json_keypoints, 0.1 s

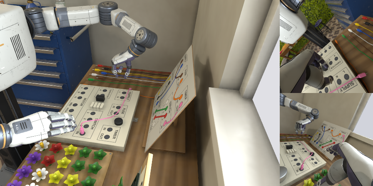R 463 -207 188, 4 56 -82, 67 60 44, 96, tips 15 -12 123, 21 106 124, 4 106 125, -13 107 122, -28 104 102. L 497 218 140, -2 -8 -100, 99 14 -3, 14, tips 15 -27 125, 15 -67 125, 7 -44 74, -10 -41 66, -21 -39 59. Base. Camera 850 -546 661, -26 76 -60, 94 34 2
{"right": {"points": [458.0, -274.5, 286.9, 424.2, -241.6, 162.3, 501.8, -172.2, 213.6], "thumb": [14.9, -12.1, 123.1], "index": [21.1, 105.7, 124.2], "middle": [4.0, 106.4, 125.3], "ring": [-12.5, 106.7, 121.6], "little": [-28.1, 104.4, 102.2]}, "left": {"points": [498.8, 227.7, 260.0, 513.2, 220.7, 139.8, 479.8, 215.9, 140.9], "thumb": [15.2, -26.6, 124.6], "index": [15.0, -67.0, 125.4], "middle": [6.5, -43.7, 74.2], "ring": [-9.8, -40.6, 65.9], "little": [-21.5, -39.3, 59.2]}, "base": [0.0, 0.0, 0.000]}

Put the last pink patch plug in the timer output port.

{"right": {"points": [458.3, -274.8, 286.4, 424.6, -241.9, 161.7, 502.1, -172.5, 213.0], "thumb": [14.9, -12.0, 123.1], "index": [21.1, 105.6, 124.2], "ring": [-12.6, 106.7, 121.6]}, "left": {"points": [520.4, 255.2, 242.2, 535.3, 262.4, 122.2, 502.5, 255.8, 122.4], "thumb": [15.2, -26.7, 124.9], "index": [15.1, -67.4, 125.9], "middle": [6.4, -43.0, 73.8], "little": [-20.9, -39.6, 59.2]}, "base": [0.0, -0.1, 0.000]}
